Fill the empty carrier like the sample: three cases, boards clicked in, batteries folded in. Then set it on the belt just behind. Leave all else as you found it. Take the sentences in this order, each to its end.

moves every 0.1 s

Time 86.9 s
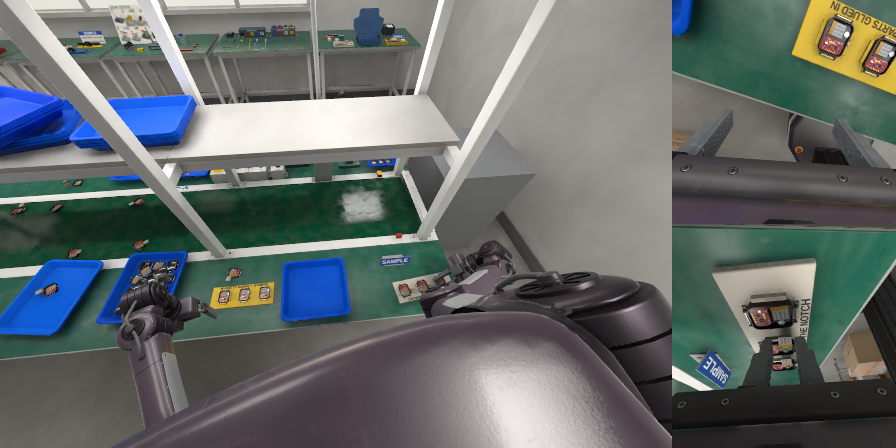C554 R591697325445583488521500402024e558620281 L392682289500600500594500535110e445625216

R495506497500501500500
R494508497500502500500
R494507498
R495506499
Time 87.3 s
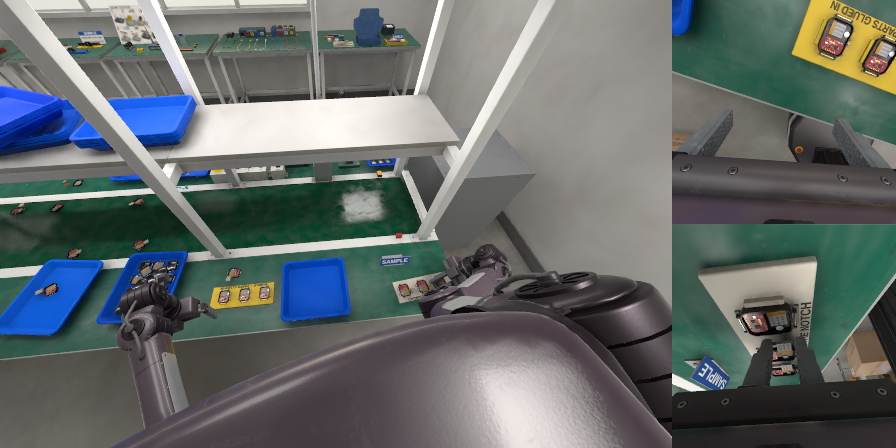C554 R589701324445583489519500402024e557620280 L392682289500600500594500535110e445625216

R497503499
R499501499500500500491
hold
hold
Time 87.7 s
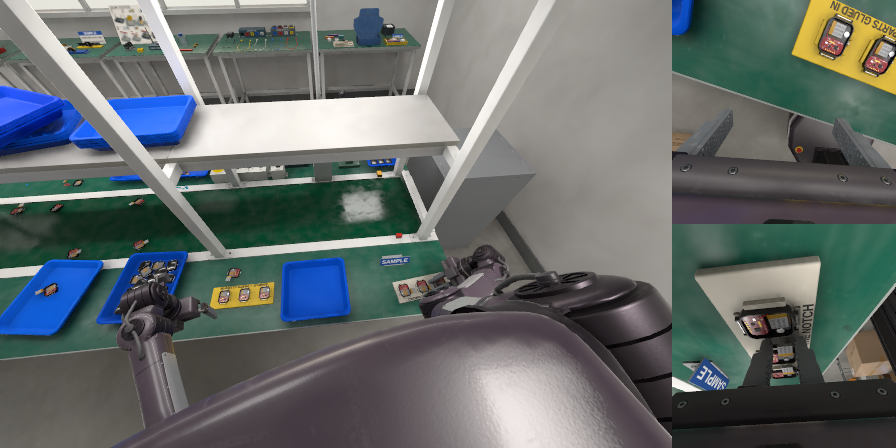C554 R588702324445583489519500402024e557620279 L392682289500600500594500535110e445625216

hold
hold
hold
hold
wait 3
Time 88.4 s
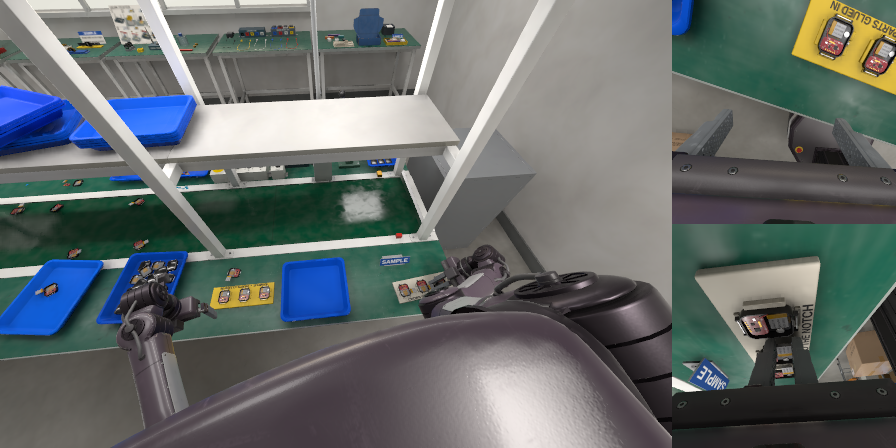C554 R588702324445583489519500402016e557620279 L392682289500600500594500535110e445625216

R500499498501500495500
R500498498502500488500
R500497498504500480500
R500495498505500474500
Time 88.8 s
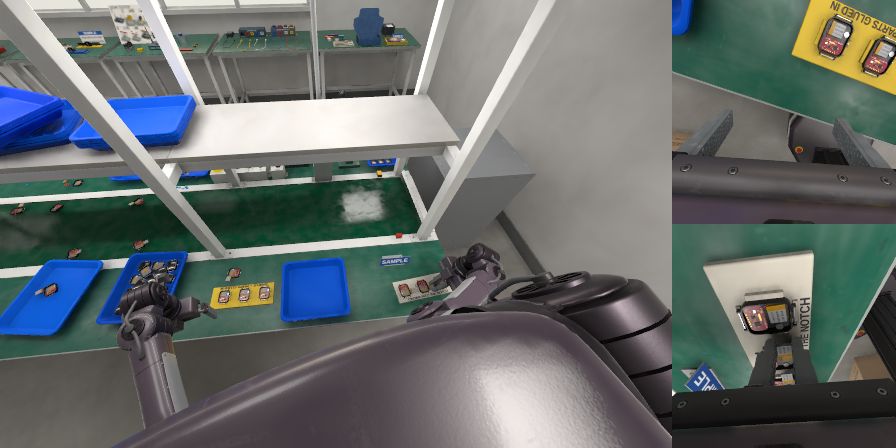C554 R589701324465593492520499402016e550623272 L392682289500600500594500535110e445625215

R500494499506500472500
R500495499506500472500
R499496500506500474500
R498497500506500475500
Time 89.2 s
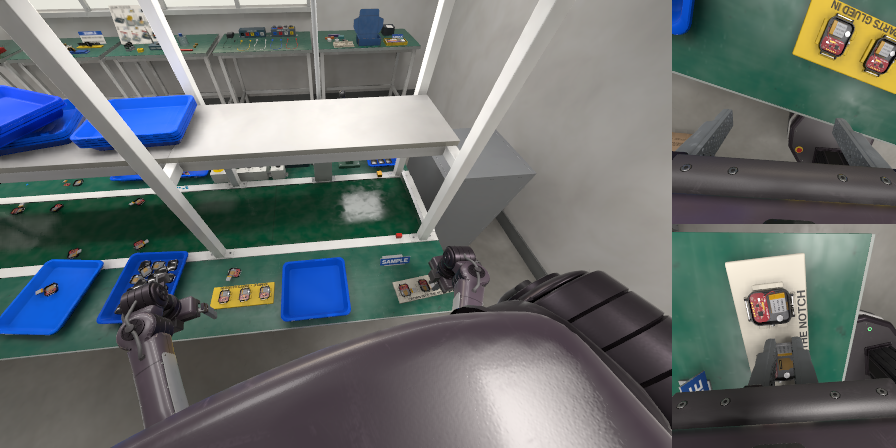C554 R589699325506600501519500402016e554624245 L392682289500600500594500535110e445625216

R497497500505500476500e569481464
R495498500505499477500
R494499499505499477500
R494499497504500478500
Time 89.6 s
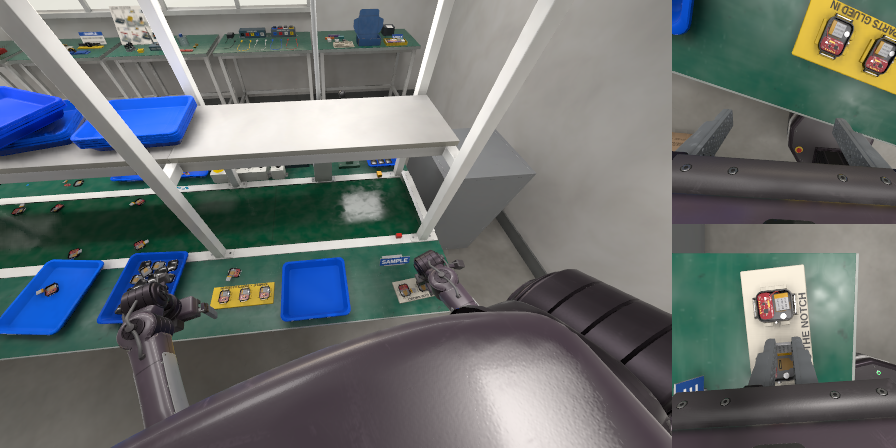C554 R586698325541591508519500402016e585615239 L392682289500600500594500535110e445625216

R497499497503500482500
R499499497503499487508
hold
R499500498500500499500
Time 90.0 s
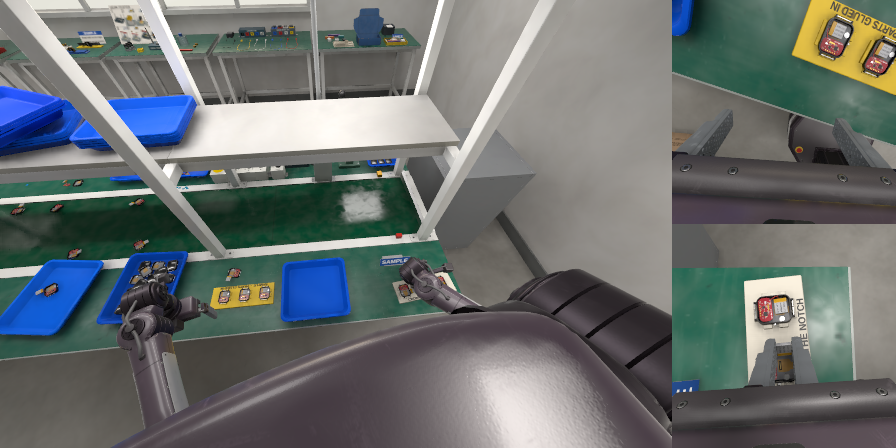C554 R587698324555583511520500402016e598608251 L392682289500600500594500535110e445625216

hold
hold
hold
hold
hold
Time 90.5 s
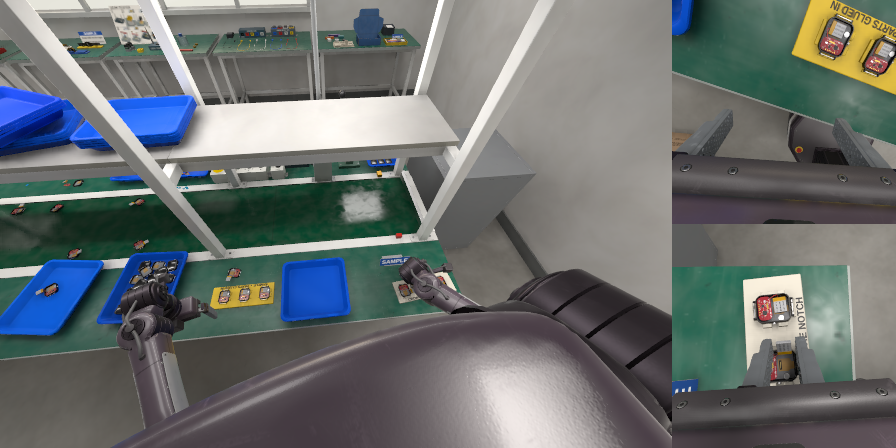C554 R586698324555583511519500402024e597609251 L392682289500600500594500535110e445625216

R500499500500500501500
R502498501498500508500
R505496501497500516500
R510496500496500521500
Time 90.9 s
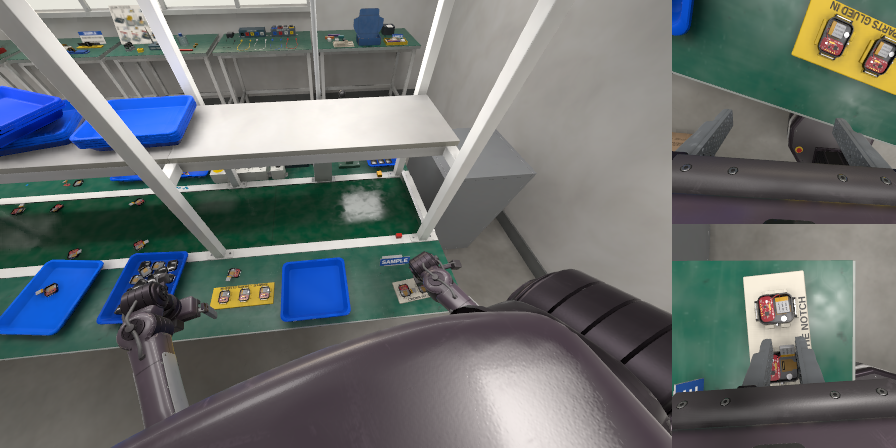C554 R587697325544589509520500402024e590612241 L392682289500600500594500535110e445625216

R512497501496500522500
R512498500496501522500
R511500499496501521500
R507502495496500518500
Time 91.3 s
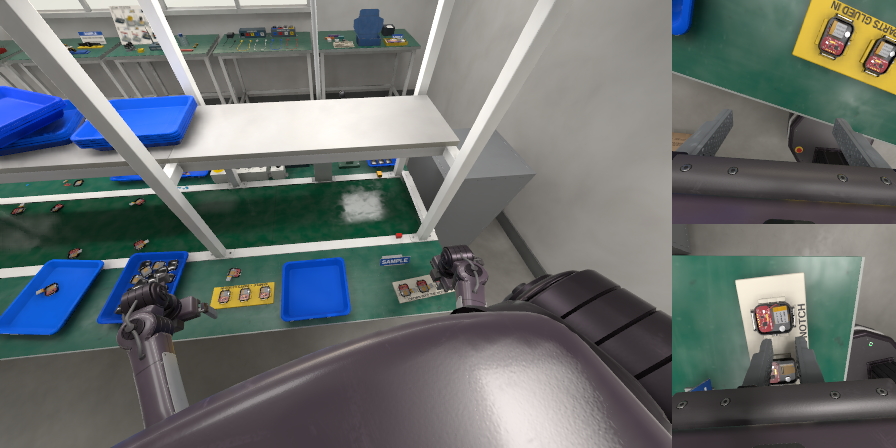C554 R592697325508600502519500402024e560623240 L392682289500600500594500535110e445625216

R504502490497500512500
R502501488499500505500
R498500490500500501500
R494500493
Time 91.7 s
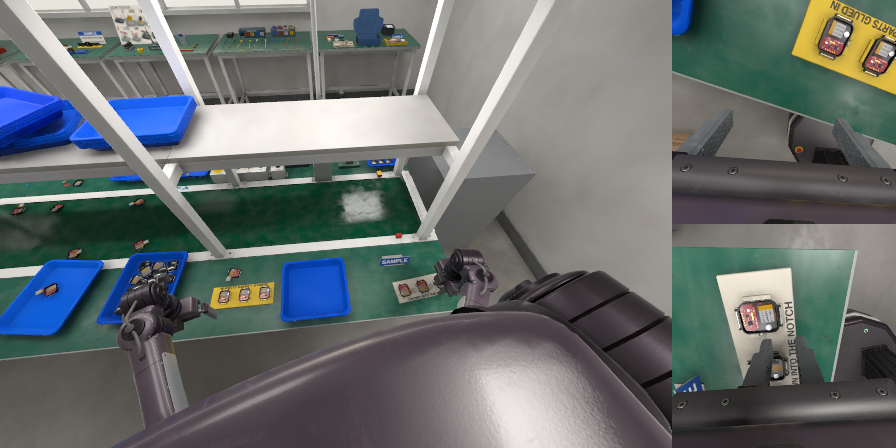C554 R592698321500600500520500402024e552624245 L392682289500600500594500535110e445625216

R491500496500501500500
R490499498
R489499498
R489501497
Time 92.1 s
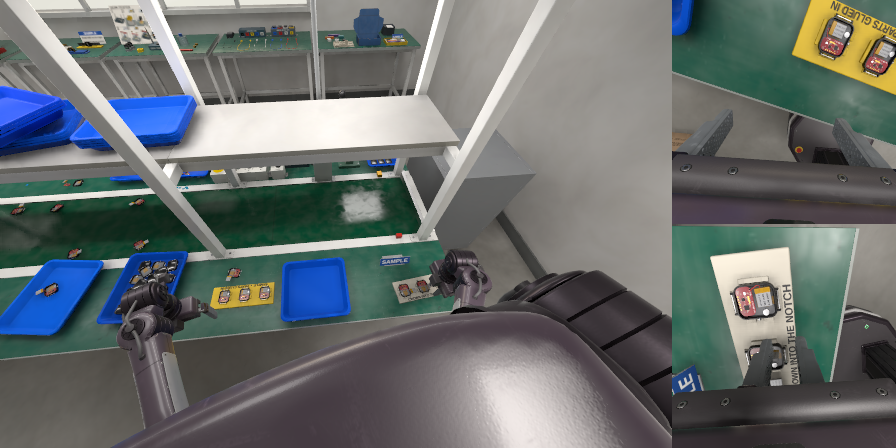C554 R587698320500600500519500402024e550624242 L392682289500600500594500535110e445625216

R491504496
R492505497
R491505497
R492505498
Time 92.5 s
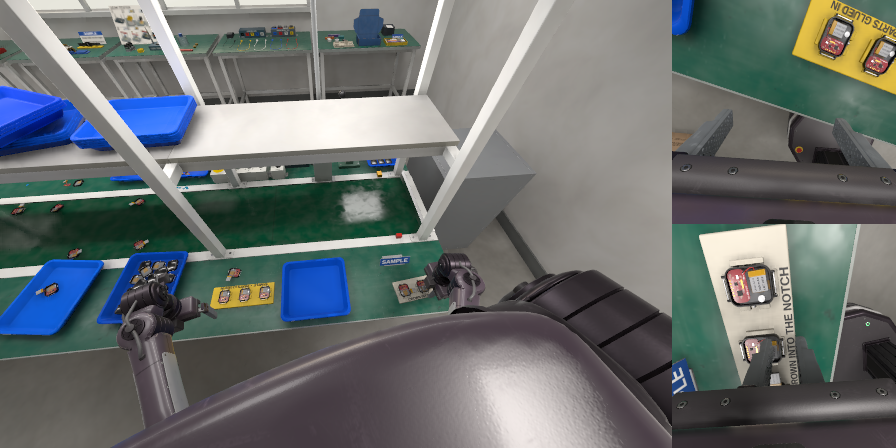C554 R583700319500600500519500402024e551623240 L392682289500600500594500535110e445625216

R495504499
R498502499
R499502499
hold
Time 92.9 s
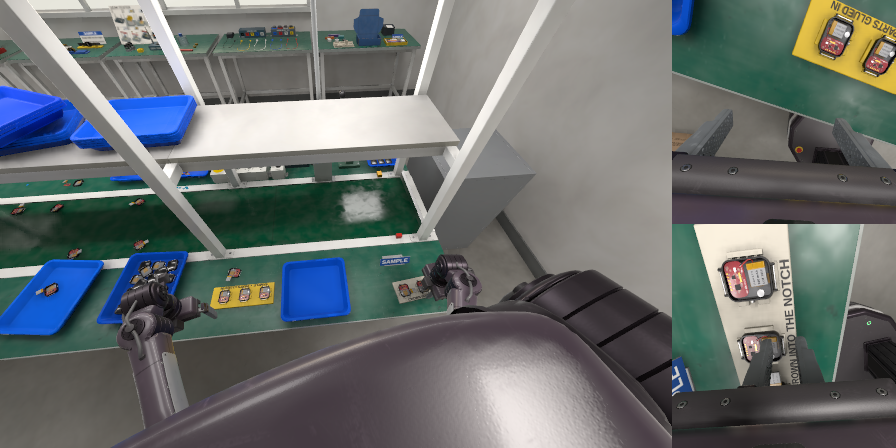C554 R582702319500600500519500402024e551623239 L392682289500600500594500535110e445625216

hold
R498492500498500508500
R495485500496499517500
R488489502495499524500
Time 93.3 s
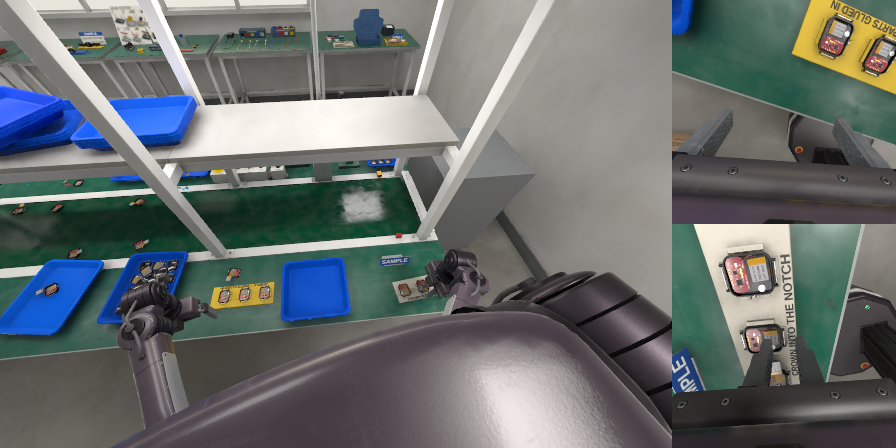C554 R581698320484599496520500402024e543624248 L392682289500600500594500535110e445625216

R484496503494499528500
R483498503494499528500
R487498503495499524500
R492498502497499516500
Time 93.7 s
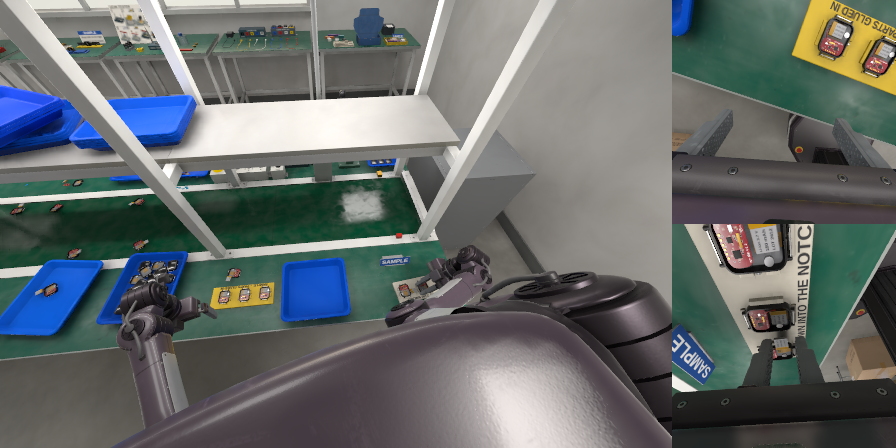C554 R575698321448585489521500402024e539622273 L392682289500600500594500535110e445625215

R496498500499499507500
hold
hold
hold
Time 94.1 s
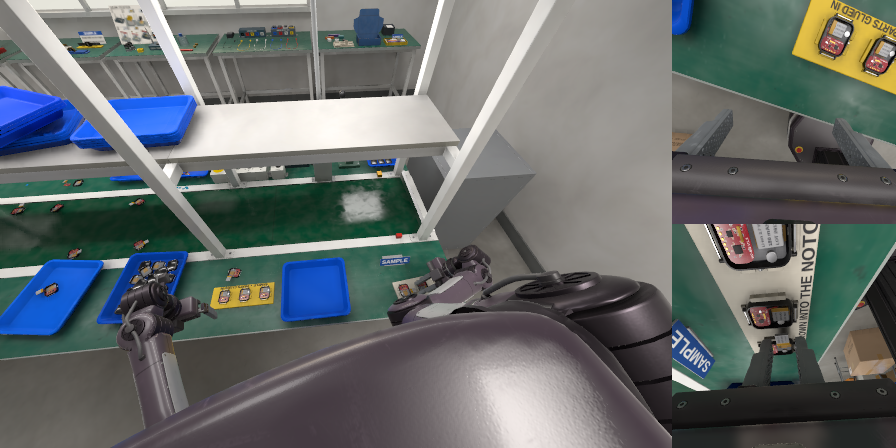C554 R574697321445583488522500402024e540621276 L392682289500600500594500535110e445625216

R497504500500498500500
R495509500499496500500
R494510499
R495507499500499500500
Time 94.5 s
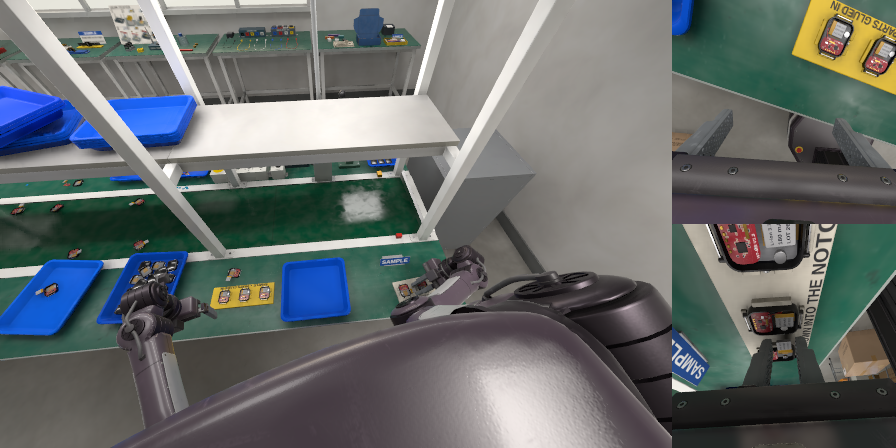C554 R572700321446583485525499403024e542622275 L392682289500600500594500535110e445625216

R496504499
R498502499501500500491
hold
hold
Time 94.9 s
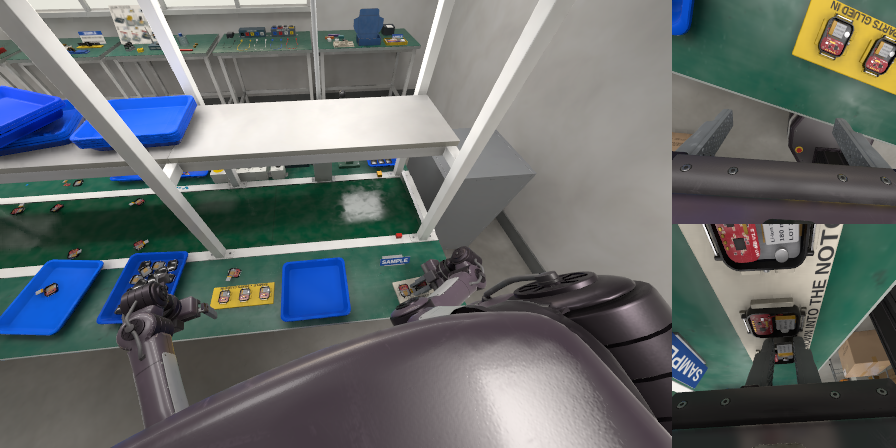C554 R571702321446583486526500403016e542622274 L392682289500600500594500535110e445625216

hold
R500499499500500500497
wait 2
R500500499500500500496
R500499499500500498509
R500498499502500492500
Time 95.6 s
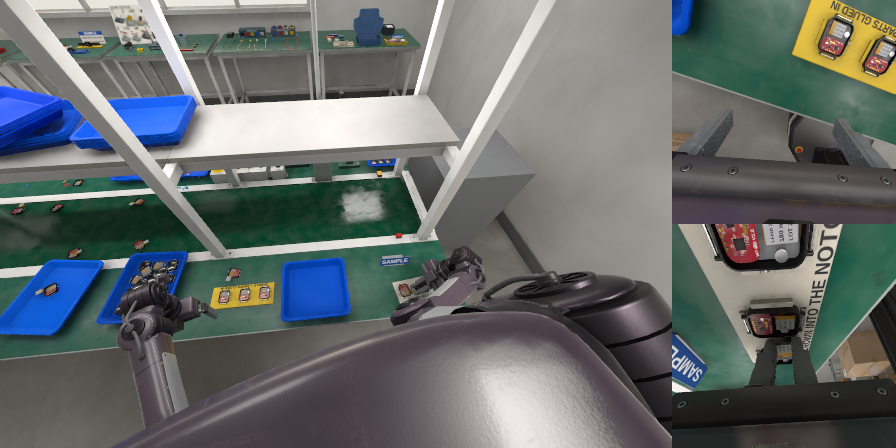C554 R571702321446583485526500403016e542622274 L392682289500600500594500535110e445625216

R501498499504500485500
R501497499506500477500
R502496499507500473500e506507439
R500495499508500474500e526504436
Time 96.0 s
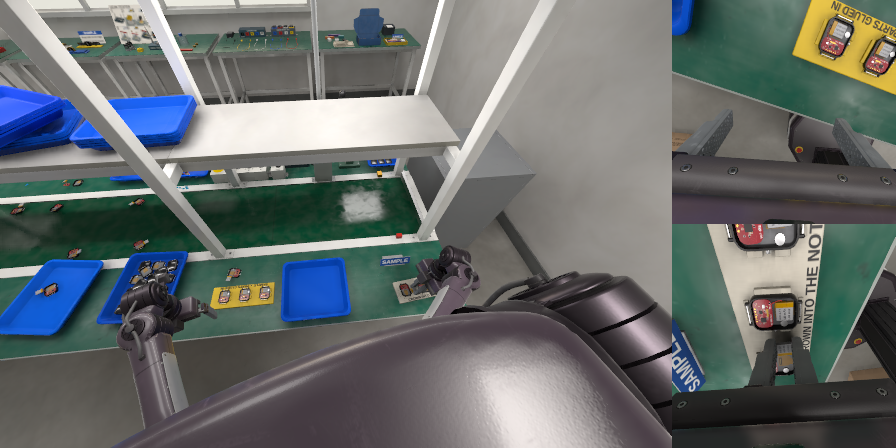C554 R572701321476597492526499403016e539624255 L392682289500600500594500535110e446625216

R500496500507500477500e544498441
R499497501507500478500
R498497500507499478500
R496497499506499478500
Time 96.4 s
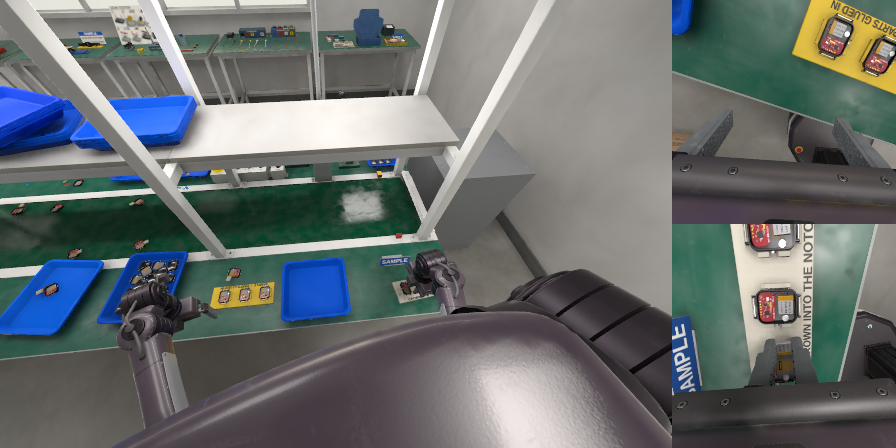C554 R571699322511599503526500403016e564621234 L392682289500600500594500535110e445625216

R495498498506500477500
R495499497506500478500
R497499497506499480500
R498499497504499483500
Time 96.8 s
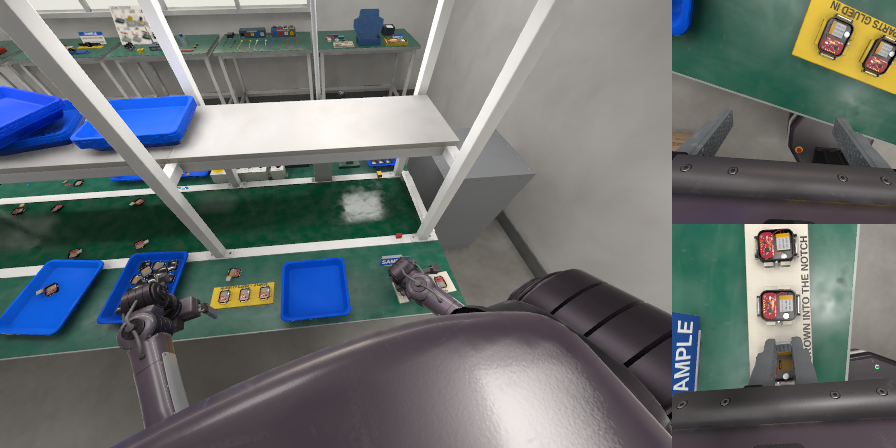C554 R569698321543589512526500403016e593611248 L392682289500600500594500535110e445625216

R499499497503500487510
R499499498502500492508
hold
hold
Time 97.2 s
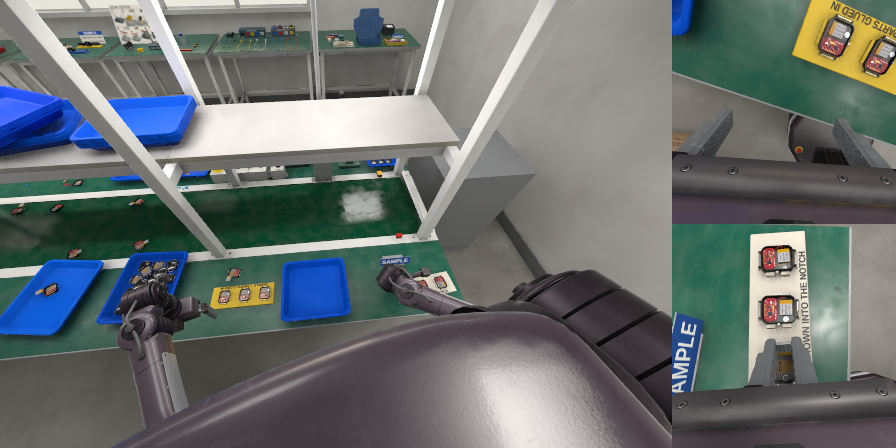C554 R569698321555582515526500403016e597609260 L392682289500600500594500535110e445625216

hold
hold
R500499499
hold
hold
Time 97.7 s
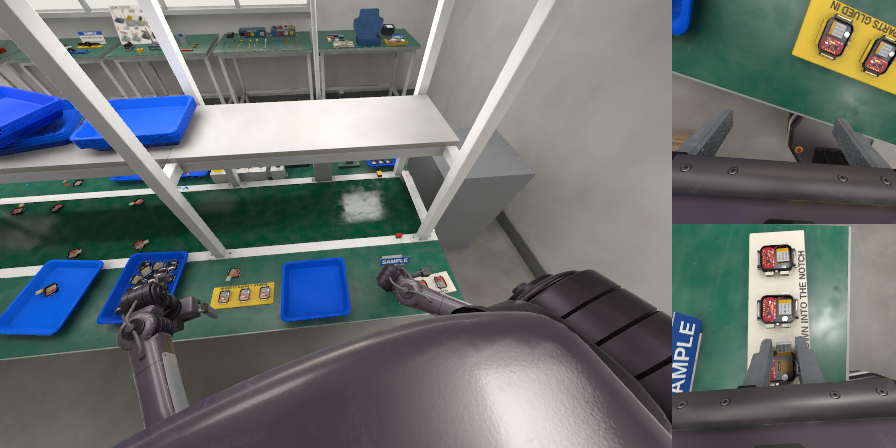C554 R569698321554583514526500403024e597609259 L392682289500600500594500535110e445625216

R501499500497500509500
R504497502495500517500
R509497501495500519500
R511497502495500520500
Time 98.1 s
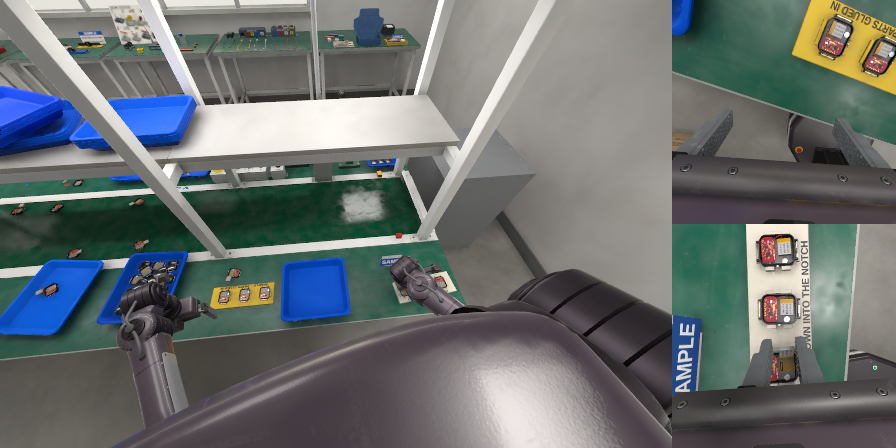C554 R570697322536593509526500403024e588613241 L392682289500600500594500535110e445625216

R512498502495500520500
R512500501495501520500
R509501498495501519500
R506501491496500514500
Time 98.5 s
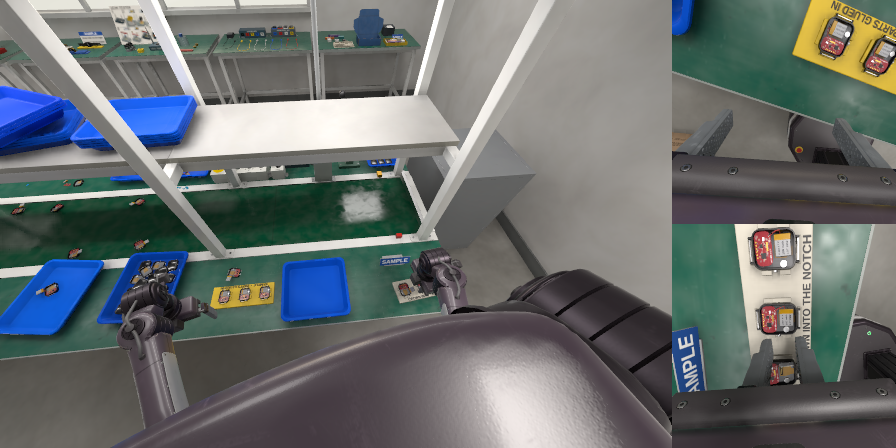C554 R575697323506600502526500403024e556622236 L392682289500600500594500535110e445625216

R504501488498500507500
R500501489
R496501492
R492500495
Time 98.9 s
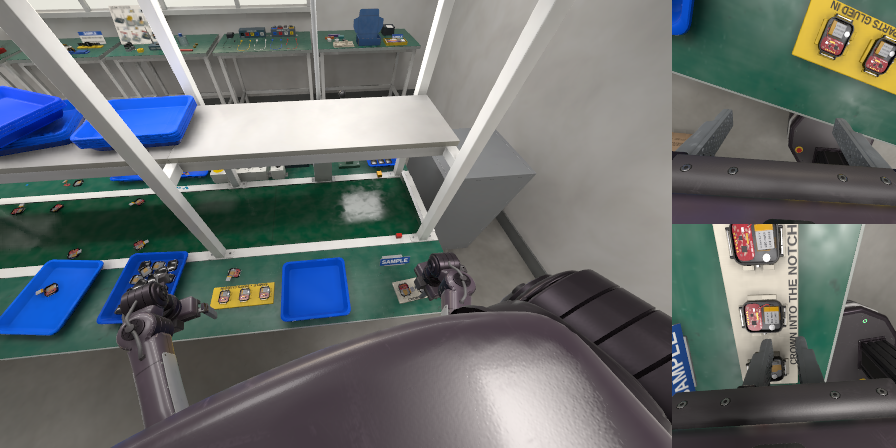C554 R574698318500600500526500403024e549622235 L392682289500600500594500535110e445625216

R490500497
R489500497
R490500496
R491502496
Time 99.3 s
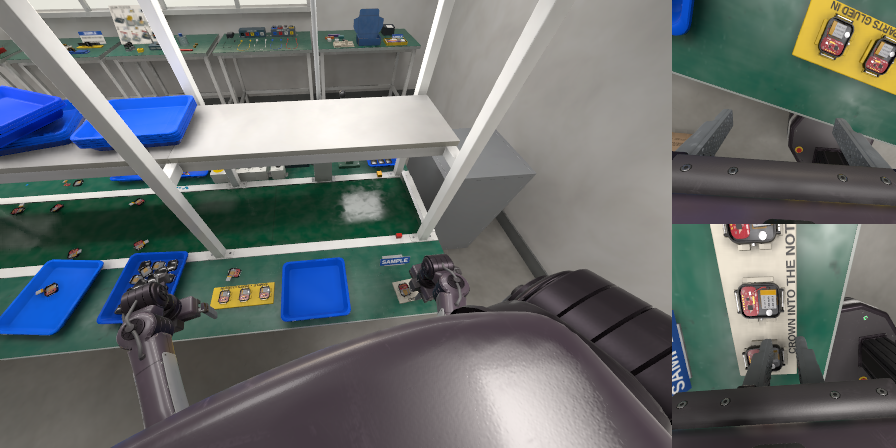C554 R571698317500600500526500403024e550622232 L392682289500600500594500535110e445625216

R491505497
R492506497
R492505497
R494504498
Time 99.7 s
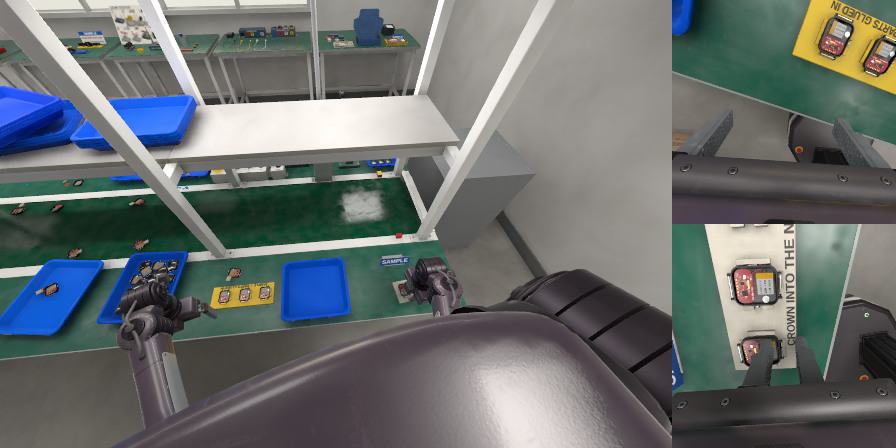C554 R566701316500600500526500403024e552621231 L392682289500600500594500535110e445625216

R497503499
R499502499
R499502499
hold
hold
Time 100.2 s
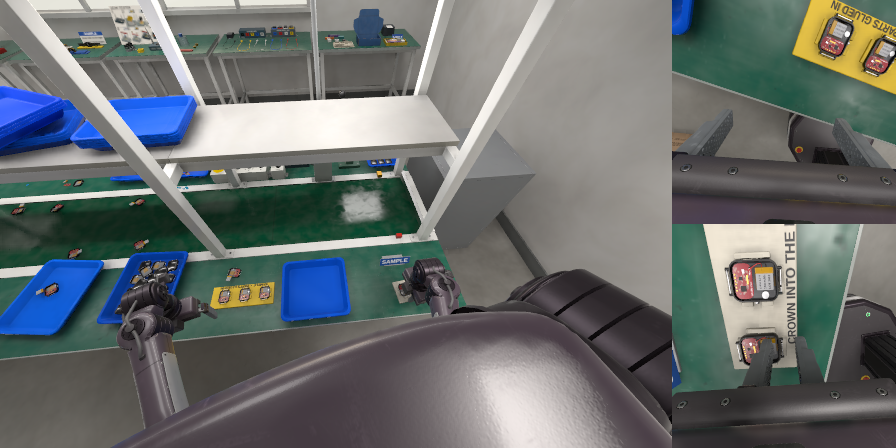C554 R565702316500600500526500403024e552621231 L392682289500600500594500535110e445625216

R504490502500500501540
R512480506500500501540
R525484515500501500540
R535494520500503500540
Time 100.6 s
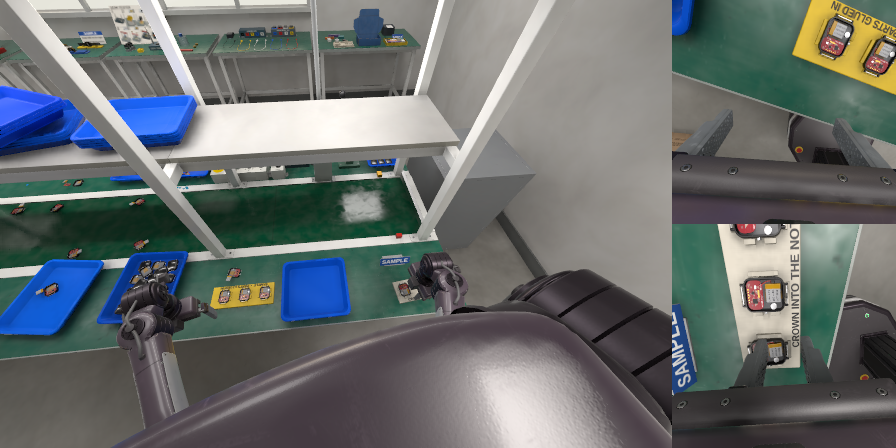C554 R571696320500600500525500403043e549622235 L392682289500600500594500535110e445625216

R533498519500503500540
R523499514500502500537
R512499507
R504499501
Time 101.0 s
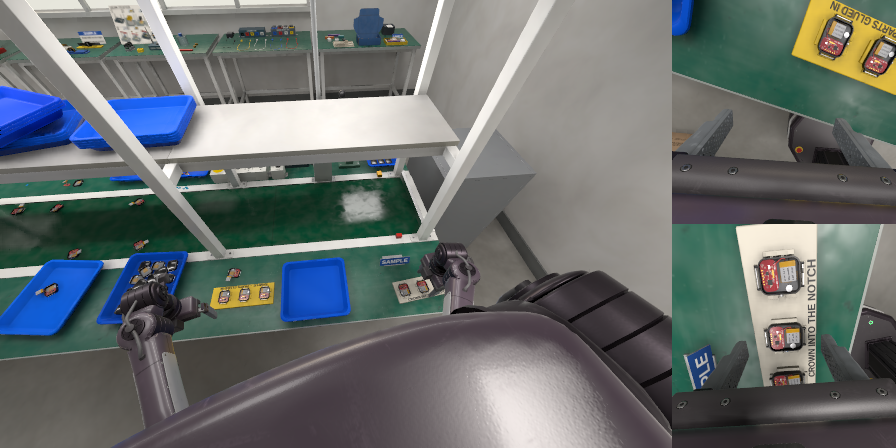C554 R581696326499600500522500402087e549624244 L392682289500600500594500535110e445625216

hold
hold
hold
hold
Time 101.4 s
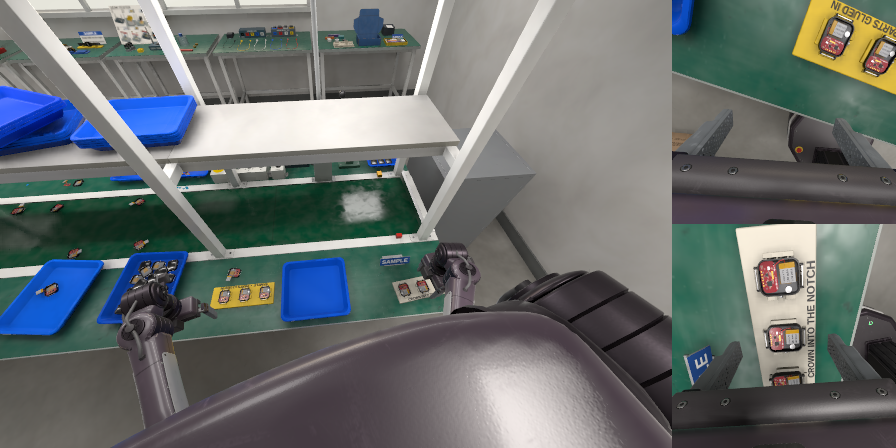C554 R581696326500600500522500402094e550624244 L392682289500600500594500535110e445625216

R500512499
R500523499
R501522498500501500500e515500502
R501516499e512500502
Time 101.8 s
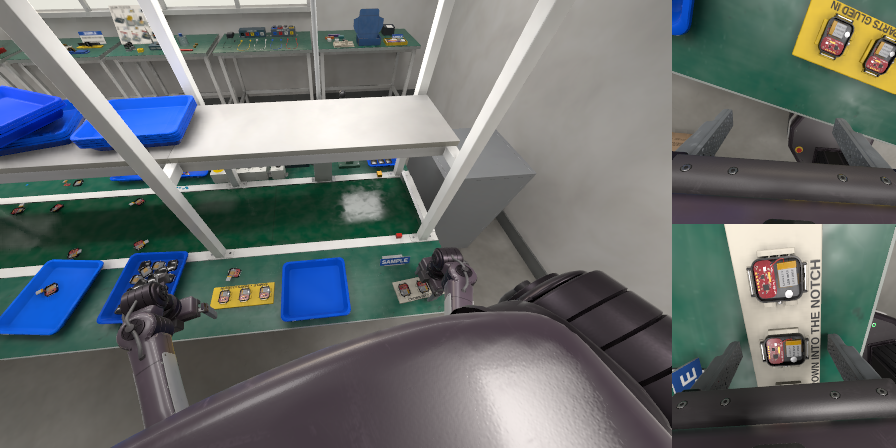C554 R582704326500600500521500402094e554624244 L392682289500600500594500535110e445625216

R500508499500500500500
R499502499
hold
R500499499500500500482
